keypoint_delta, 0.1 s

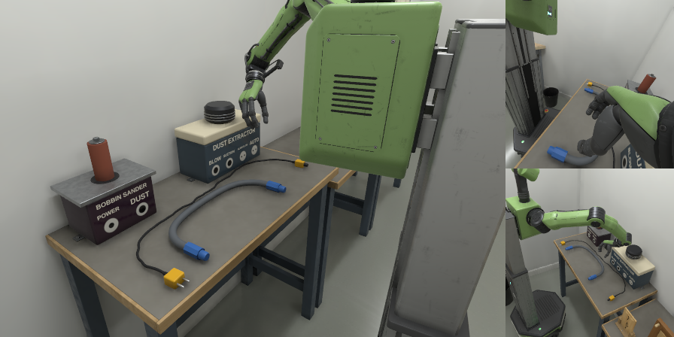R 21 319 1018, 27 94 -23, -55 -4 -83, 50, tips 15 14 124, 23 80 125, 6 80 125, -10 40 66. Base. Camera 556, 0 43 90, 100 1 0

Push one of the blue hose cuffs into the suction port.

R499502500504500504499499497t500500500i500500500m500500500r500500500 B500500500
